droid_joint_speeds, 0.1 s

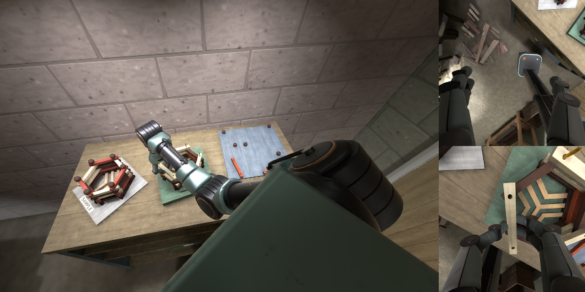R joints 30 -8 74 -7 -103 86, 570 -175 1023, 0 0 -100, 11 -99 0, 9, tips 0 -14 145, 12 13 146, -12 13 146. L joints 6 146 117 -35 74 -75, 380 354 1441, 0 0 -100, 0 -100 0, 126, tips 0 75 145, 12 -74 147, -12 -74 147. Torso joints 925. Base. Head -45 50. Camera 108 -53 1683, 45 -45 -77, -71 -71 0

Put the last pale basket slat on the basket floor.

[-0.02, 0.02, -0.25, 0.03, 0.26, 0.02, 1.00, 0.000, -0.030, 0.024, 0.000, 0.019, 0.014, 0.000, 0.020, 0.010, 0.00, 0.00, 0.00, 0.00, 0.00, 0.00, 0.00, 0.000, 0.000, 0.000, 0.000, 0.000, 0.000, 0.000, 0.000, 0.000, 0.000, 0.000, 0.000, 0.00, 0.00, 0.00]
